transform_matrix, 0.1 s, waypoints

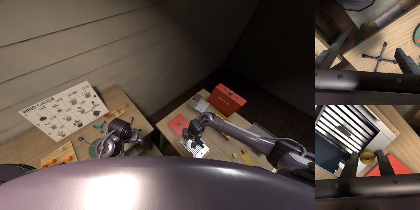R 343 -211 70, -1 0 -100, 8 100 0, 37. L 269 148 234, 0 0 -100, 0 100 0, 110. Base. Camera 123 0 844, 54 1 -84, 1 -100 0
right matrix: -0.997 0.082 -0.007 0.343 0.082 0.997 -0.001 -0.211 0.007 -0.001 -1.000 0.070; gripper: 0.037
left matrix: -1.000 0.000 -0.003 0.269 0.000 1.000 0.001 0.148 0.003 0.001 -1.000 0.234; gripper: 0.110
base: 0.000 0.000 0.000

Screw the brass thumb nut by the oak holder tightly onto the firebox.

right matrix: -0.999 0.045 -0.007 0.343 0.045 0.999 -0.001 -0.211 0.007 -0.001 -1.000 0.071
left matrix: -1.000 0.000 -0.001 0.269 0.000 1.000 0.000 0.148 0.001 0.000 -1.000 0.234
base: 0.000 0.000 0.001
